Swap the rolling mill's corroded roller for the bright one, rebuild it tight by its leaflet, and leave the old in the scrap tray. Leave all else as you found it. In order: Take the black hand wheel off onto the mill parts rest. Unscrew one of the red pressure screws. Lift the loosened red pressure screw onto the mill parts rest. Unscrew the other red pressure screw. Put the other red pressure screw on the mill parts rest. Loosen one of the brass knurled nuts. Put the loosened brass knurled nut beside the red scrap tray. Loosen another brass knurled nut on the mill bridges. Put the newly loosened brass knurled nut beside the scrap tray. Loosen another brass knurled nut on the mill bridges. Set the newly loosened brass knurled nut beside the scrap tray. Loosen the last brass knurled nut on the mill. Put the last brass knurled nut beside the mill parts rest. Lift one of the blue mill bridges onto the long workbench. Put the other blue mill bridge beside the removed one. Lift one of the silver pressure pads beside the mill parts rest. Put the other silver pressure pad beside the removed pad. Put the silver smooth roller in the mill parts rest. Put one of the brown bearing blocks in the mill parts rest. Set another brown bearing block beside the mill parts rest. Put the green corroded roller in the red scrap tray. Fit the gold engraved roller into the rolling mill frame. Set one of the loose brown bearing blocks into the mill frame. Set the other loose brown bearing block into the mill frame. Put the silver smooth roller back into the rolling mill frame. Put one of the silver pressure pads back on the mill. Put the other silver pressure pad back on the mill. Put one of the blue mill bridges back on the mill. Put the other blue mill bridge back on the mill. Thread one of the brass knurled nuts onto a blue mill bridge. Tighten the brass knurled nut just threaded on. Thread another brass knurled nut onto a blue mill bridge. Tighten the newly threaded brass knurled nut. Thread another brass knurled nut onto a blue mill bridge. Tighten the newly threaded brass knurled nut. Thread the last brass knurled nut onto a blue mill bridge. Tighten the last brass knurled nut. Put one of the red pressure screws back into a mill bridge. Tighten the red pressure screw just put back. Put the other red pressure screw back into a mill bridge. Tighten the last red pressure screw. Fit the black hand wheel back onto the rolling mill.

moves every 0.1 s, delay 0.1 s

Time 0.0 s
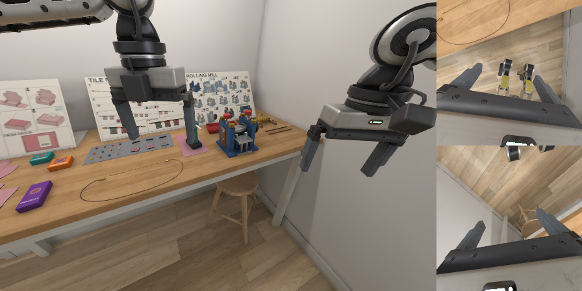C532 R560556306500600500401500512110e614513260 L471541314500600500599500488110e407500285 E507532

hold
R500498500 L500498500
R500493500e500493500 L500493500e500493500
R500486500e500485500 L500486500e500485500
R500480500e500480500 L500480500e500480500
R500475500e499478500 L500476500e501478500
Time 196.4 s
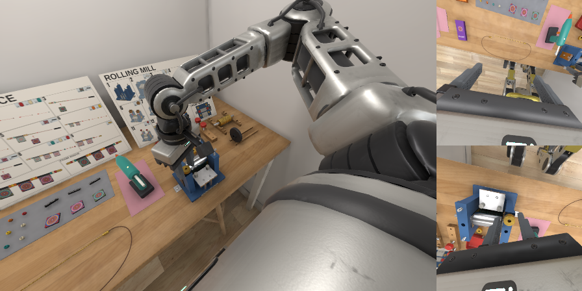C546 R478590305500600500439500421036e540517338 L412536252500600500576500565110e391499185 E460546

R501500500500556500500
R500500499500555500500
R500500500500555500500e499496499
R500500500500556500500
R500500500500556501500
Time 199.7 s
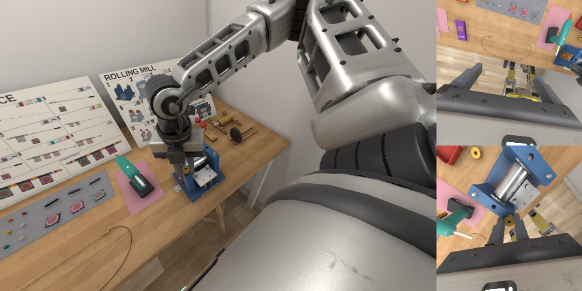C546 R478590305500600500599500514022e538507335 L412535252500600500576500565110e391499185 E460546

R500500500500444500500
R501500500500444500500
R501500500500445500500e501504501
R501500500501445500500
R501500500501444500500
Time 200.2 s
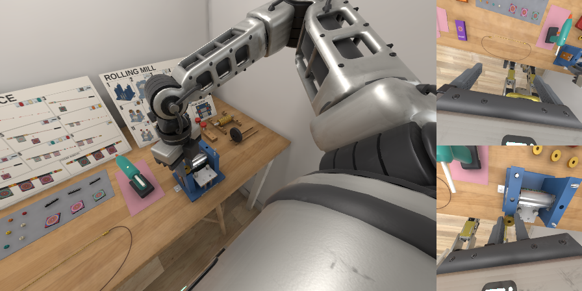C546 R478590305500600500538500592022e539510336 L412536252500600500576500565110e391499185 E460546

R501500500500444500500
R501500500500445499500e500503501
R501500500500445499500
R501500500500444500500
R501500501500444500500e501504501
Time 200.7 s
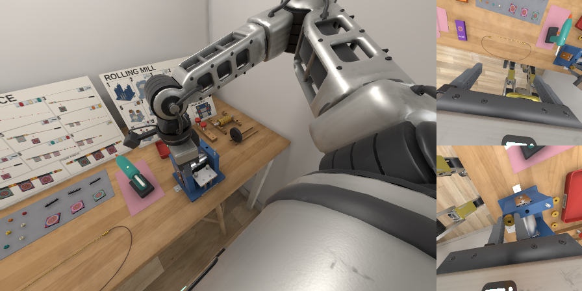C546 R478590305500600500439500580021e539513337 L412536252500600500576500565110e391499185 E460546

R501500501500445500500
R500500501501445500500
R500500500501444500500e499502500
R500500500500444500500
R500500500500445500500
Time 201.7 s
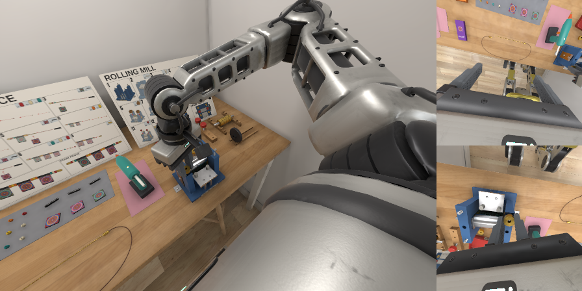C546 R478590305500600499461500408021e540518338 L412536252500600500576500565110e391499185 E460546

R500500500501448500500
R500500500500467500500
hold
hold
R500500500500500500500
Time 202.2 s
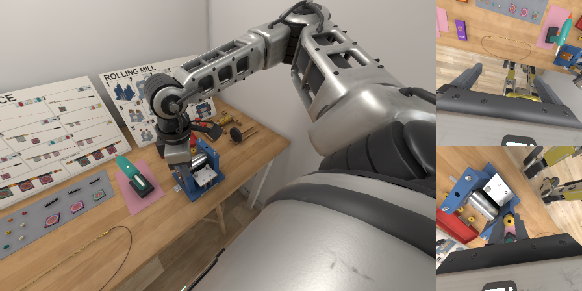C546 R478590305500600500520500402021e540519338 L412535252500600500576500565110e391499185 E460546

R500500500500504500515
R500500500500523500500e499496499
R500500500500544500500
R500500500500553500500
R500501500500555500500e499496499
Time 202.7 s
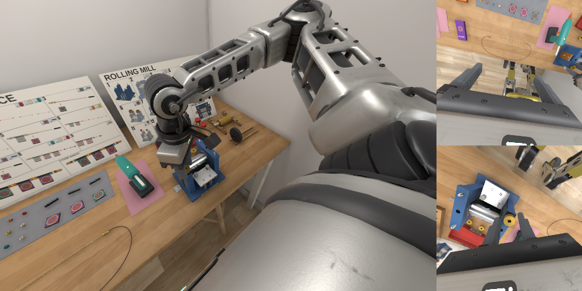C546 R478590305500600500476500403036e540518338 L412535252500600500576500565110e391499185 E460546

R500500500500556500500
R500499500500556500500
R500500500500555500500e499496499
R500500500500555500500
R500500500500555500500
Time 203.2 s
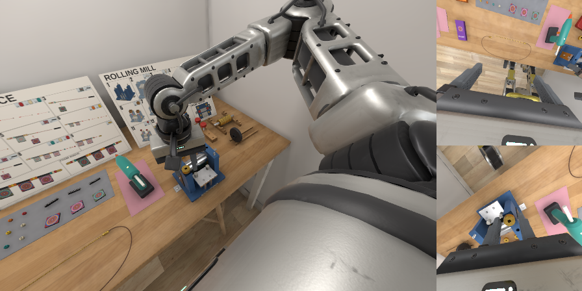C546 R478590305500600500404500472036e540516337 L412535252500600500576500565110e391499185 E460546

R500500500500556501500e500494498
R500500500500556501500
R500500500500555500500
R500500500500555500500
R500500500500556500500e498494498
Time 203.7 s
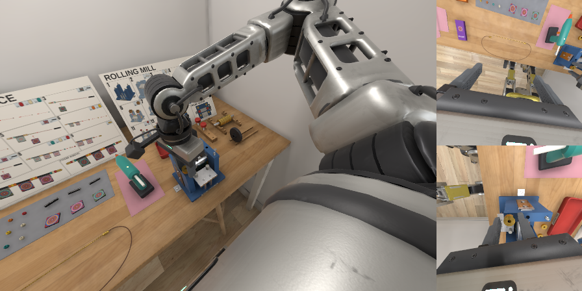C546 R478590305500600500427500569036e539514337 L412535252500600500576500565110e391499185 E460546

R500500500500556500500
R500500500500555500500
R500500500500555500500e500495499
R500500500500555500500
R500500500500555500500e499493498
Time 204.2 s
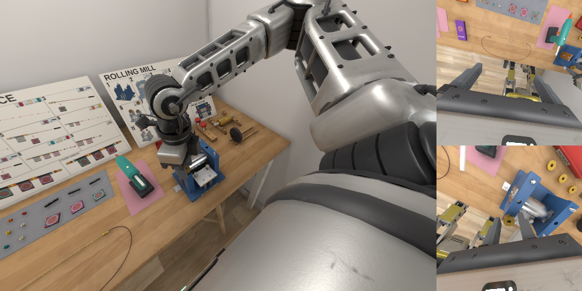C546 R478590305500600500523500597036e539511336 L412535252500600500576500565110e391499185 E460546

R500500500500556500500
R500500500500556500500
R500500500500555500500e498493497
R500500500500555500500
R500500500500556500500
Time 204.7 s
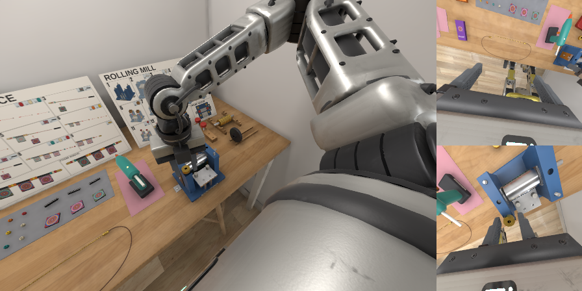C546 R478590305500600500596500529036e538508335 L412535252500600500576500565110e391499185 E460546

R500500500500556500500
R500500500500551500500e498492497
R500500500500532500500
hold
R501500500500502500500
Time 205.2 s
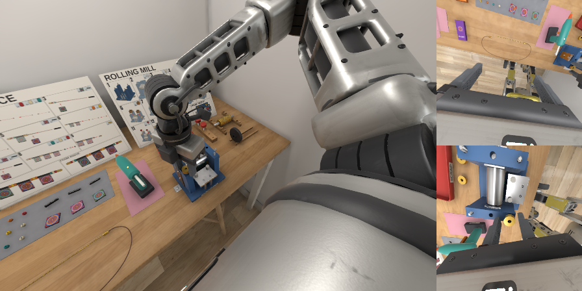C546 R478590306500600500587500451036e537505334 L412536252500600500576500565110e391499185 E460546

hold
R500500500
R500500500500496500464
R500500500500476500500
R500500500500456500500
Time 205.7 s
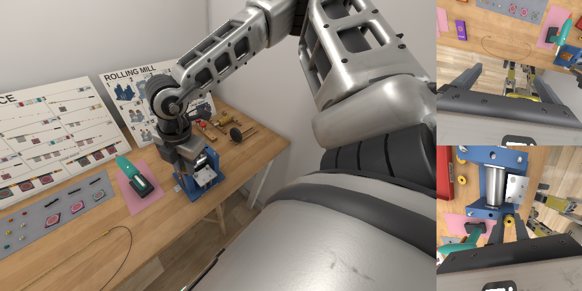C546 R478590305500600500590500457022e537505334 L412536252500600500576500565110e391499185 E460546

R500500500500447500500
R500500500500445500500e501505502
R500500500500444500500
R500500500500444500500
R500500500500444500500e501505502
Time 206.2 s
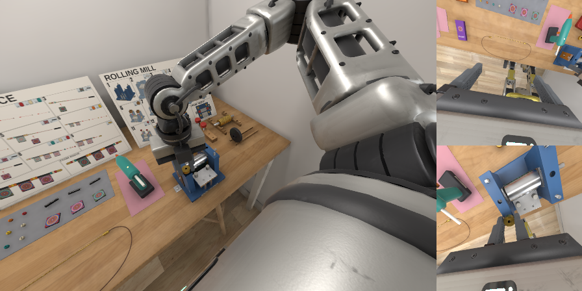C546 R478590305500600500585500553022e538509335 L412536252500600500576500565110e391499185 E460546

R501500500501445500500
R501500500501445500500
R501500500500444500500e502504501
R501500500500444500500
R501500500501445500500
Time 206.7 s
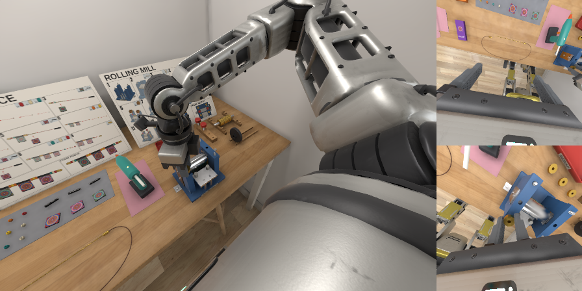C546 R478590305500600500487500599022e539512336 L412536252500600500576500565110e391499185 E460546

R501500500501445500500
R501500500500444500500e501504501
R501500501500444500500
R501500501501445500500
R500500501501445500500e501502501
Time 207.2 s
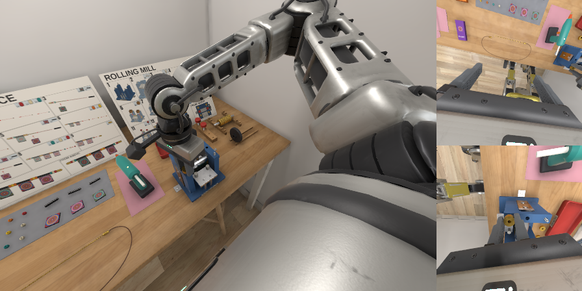C546 R478590305500600500408500539022e540515337 L412535252500600500576500565110e391499185 E460546

R500500501501444500500
R500500501501444500500
R500500501500445500500e501503501
R500500501500445500500
R500500501501445500500
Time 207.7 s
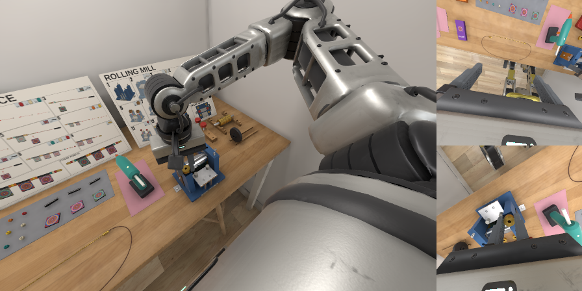C546 R478590305500600499414500448022e540516338 L412535252500600500576500565110e391499185 E460546

R500500501501444500500e499502500
R500500501500444500500
R500500501500445500500
R500500500501449500500e500502501
R500500500501467500500
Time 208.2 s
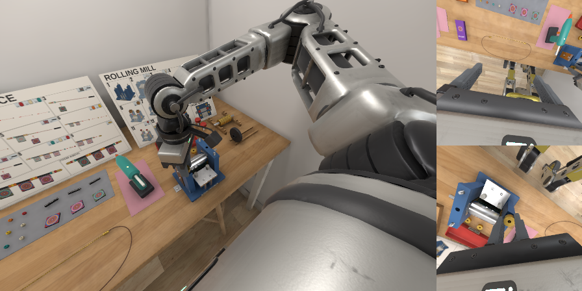C546 R478590305500600499501499400022e540519338 L412535252500600500576500565110e391499185 E460546

hold
hold
R500500500500500500500
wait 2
R500500500500523500514
R500500500500546500500e500496499
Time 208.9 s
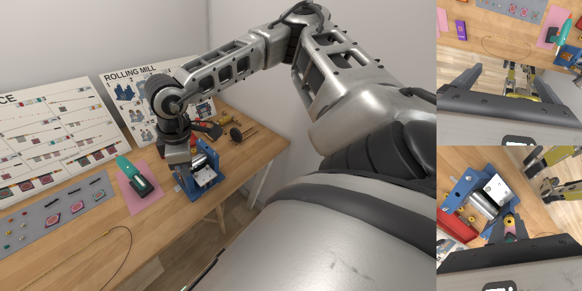C546 R478590305500600500520500402022e540519338 L412536252500600500576500565110e391499185 E460546

R500500500500555500500
R500500500500556500500
R500500500500556500500e499495499
R500500500500555500500
R500500500500555500500
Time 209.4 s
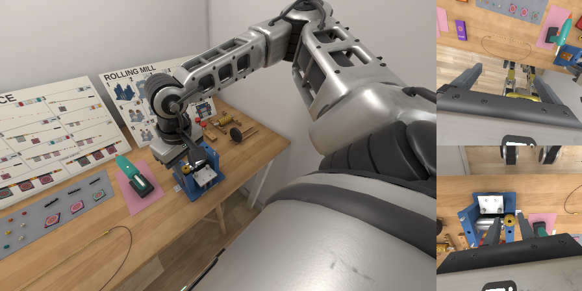C546 R478590305500600500431500428036e540517338 L412535252500600500576500565110e391499185 E460546

R500500500500555500500e500496499
R500500500500556500500
R500500500500556500500
R500500500500555501500e499494498
R500500500500555501500
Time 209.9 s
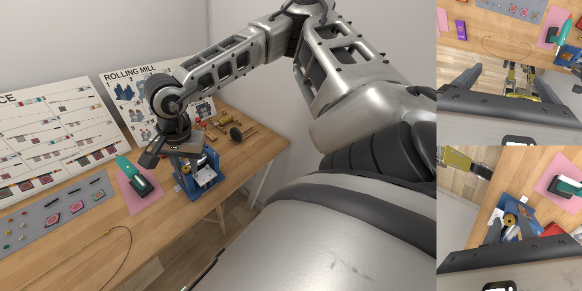C546 R478589306500600500403500524036e540515337 L412535252500600500576500565110e391499185 E460546

R500500500500555500500
R500500500500556500500e498495498
R500500500500556500500
R500500500500555500500
R500500500500555500500e500494499
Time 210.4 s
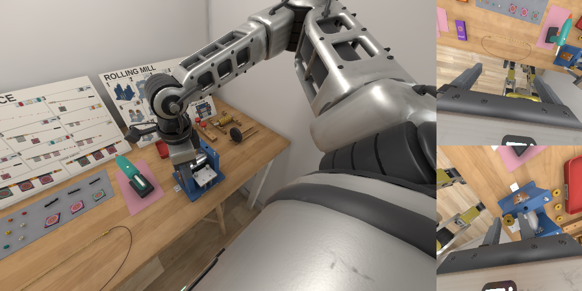C546 R478590305500600500471500596036e539512336 L412535252500600500576500565110e391499185 E460546

R500500500500556500500
R500500500500556500500
R500500500500555500500e499494498
R500500500500555500500
R500500500500555500500
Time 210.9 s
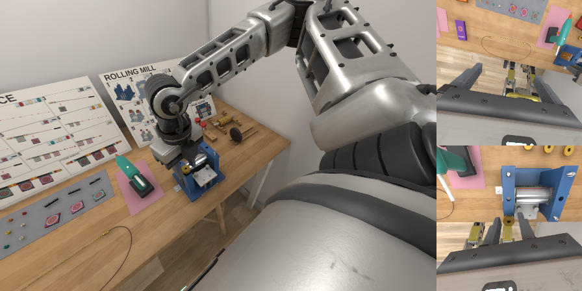C546 R478590305500600500568500573036e538510335 L412535252500600500576500565110e391499185 E460546

R500500500500556500500e498492497
R500500500500556500500
R500499500500555500500
R500500500500551500500
R500500500500532500500
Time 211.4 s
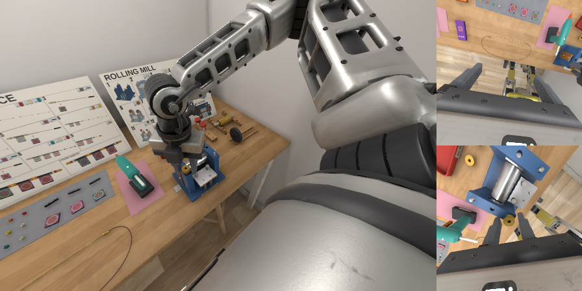C546 R478590306500600500597500478036e538506334 L412535252500600500576500565110e391499185 E460546

R500500500500512500500
hold
hold
R500500499500476500464e500500500
R500500499500453500500
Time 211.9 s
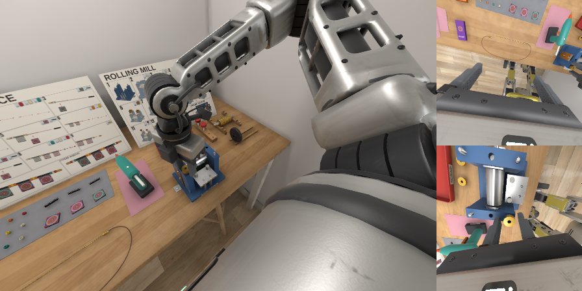C546 R478590306500600500587500450036e537506334 L412535252500600500576500565110e391499185 E460546

R500500500500445500500
R500499500500445500500
R500499500500444500500e501504502
R500499500500444500500
R501499500500445500500
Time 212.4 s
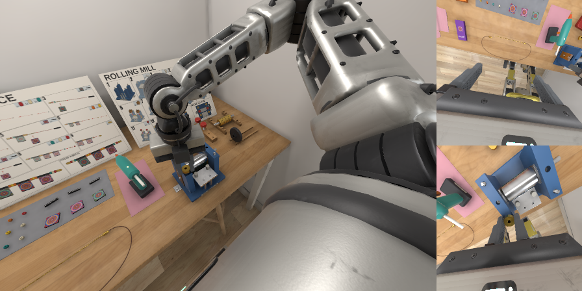C546 R478590305500600500590500544021e538509335 L412535252500600500576500565110e391499185 E460546

R501499500500445500500
R501499500500444500500e500503500
R501499500500444500500
R501499500501445500500
R501499500500445500500
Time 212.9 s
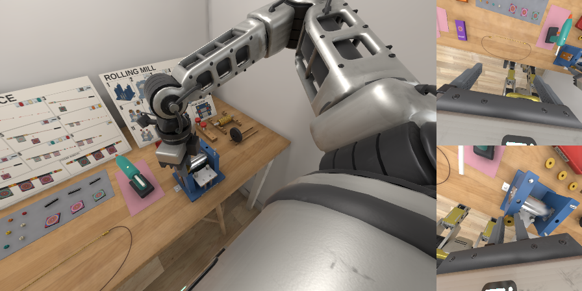C546 R478590305500600500508500600021e539511336 L412536252500600500576500565110e391499185 E460546

R501499500500444500500e502503501
R501498501501444500500
R501498501501445500500
R501498501501445500500
R501498501501444500500e501501500
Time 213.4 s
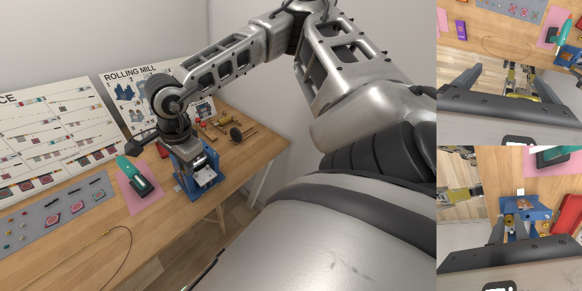C546 R478590305500600500418500557021e540514337 L412535252500600500576500565110e391499185 E460546

R500498501501444500500
R500498501501445500500
R500498501500445500500e501502501
R500498501500445500500
R500498501501444500500
